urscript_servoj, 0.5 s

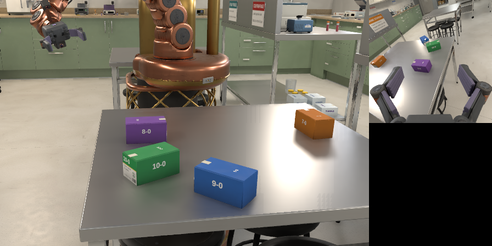R joints 69 13 26 26 28 25 59, 358 -360 248, 89 43 -18, 38 -89 -25, 96. Torso joints 583. Camera 1563 -190 376, -94 15 -31, 15 99 1
servoj([1.1975, 0.2352, 0.4567, 0.4453, 0.4839, 0.4399, 1.0271])
rq_move(0)
set_torso([0.583])

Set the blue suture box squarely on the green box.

servoj([1.1269, 0.2316, 0.4367, 0.4507, 0.4984, 0.4207, 1.0192])
rq_move(27)
